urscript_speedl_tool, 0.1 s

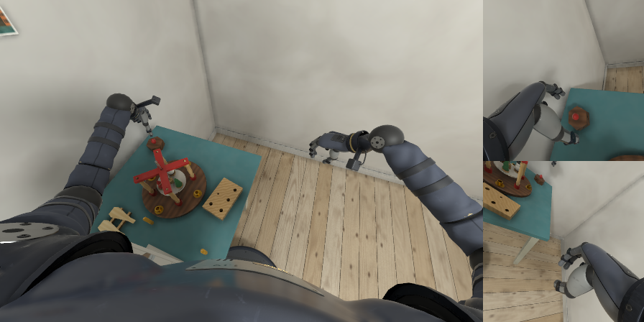R 289 554 361, 3 100 5, -71 -1 70, 30, tips 15 25 124, 24 69 125, 7 70 126, -9 40 65, -21 39 60. L -405 582 548, 0 100 -1, 38 -1 -92, 86, tips 15 4 124, 24 -97 126, 6 -97 125, -10 -40 66, -21 -39 59. Base. Camera 752, 0 85 53, 100 0 0

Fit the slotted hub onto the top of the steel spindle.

speedl(in_tool([0.000, 0.000, 0.000, 0.00, 0.00, 0.00]), a=5) # right
rq_move(177) # right
set_thumb([0.000, 0.000, 0.000]) # right
set_index([0.000, 0.000, 0.000]) # right
set_middle([0.000, 0.000, 0.000]) # right
set_ring([0.000, 0.000, 0.000]) # right
set_little([0.000, 0.000, 0.000]) # right
speedl(in_tool([-0.068, -0.056, 0.197, -0.04, 0.01, -0.11]), a=5) # left
rq_move(27) # left
set_thumb([0.000, 0.000, 0.000]) # left
set_index([0.000, 0.000, 0.000]) # left
set_middle([0.000, 0.000, 0.000]) # left
set_ring([0.000, 0.000, 0.000]) # left
set_little([0.000, 0.000, 0.000]) # left
set_base([0.000, 0.000, 0.00])
